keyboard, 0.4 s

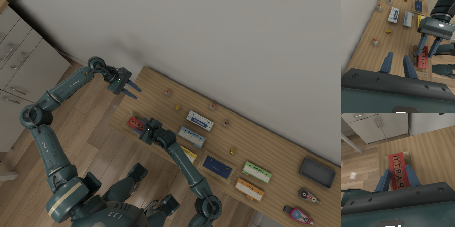R -144 959 146, -63 68 36, 48 -1 87, 41. L -152 887 284, 67 64 -37, -48 0 -88, 29. Base. Camera 1014, 0 98 21, 100 0 0

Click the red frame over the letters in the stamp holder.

R> f10 x16
